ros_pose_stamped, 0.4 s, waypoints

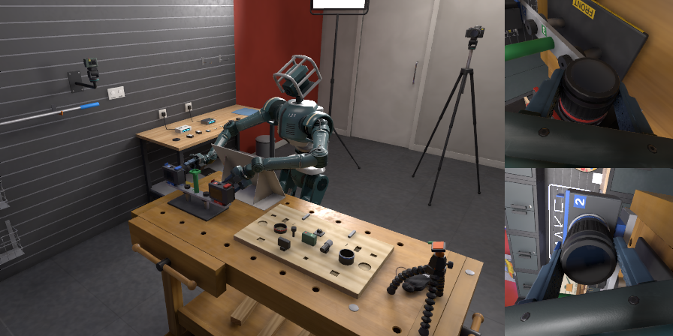R 734 -104 140, 93 37 0, 14 -34 -93, 57. L 635 235 140, 54 -51 -67, -26 66 -71, 57. Base. Camera 1348 1716 969, -46 -79 -40, -86 50 -1
right_pose: {position: {x: 0.7336, y: -0.1035, z: 0.1403}, orientation: {x: -0.649, y: 0.278, z: -0.499, w: 0.502}}
right_gripper: {position: 0.0571}
left_pose: {position: {x: 0.6353, y: 0.2354, z: 0.1401}, orientation: {x: -0.229, y: 0.884, z: -0.344, w: 0.216}}
left_gripper: {position: 0.0573}
base: {forward: 0.0000, left: 0.0000, turn_left: 0.000}

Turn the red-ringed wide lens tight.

right_pose: {position: {x: 0.7337, y: -0.1027, z: 0.1402}, orientation: {x: -0.649, y: 0.279, z: -0.498, w: 0.504}}
right_gripper: {position: 0.0548}
left_pose: {position: {x: 0.6353, y: 0.2344, z: 0.1403}, orientation: {x: -0.219, y: 0.926, z: -0.233, w: 0.202}}
left_gripper: {position: 0.0542}
base: {forward: 0.0000, left: 0.0001, turn_left: 0.000}
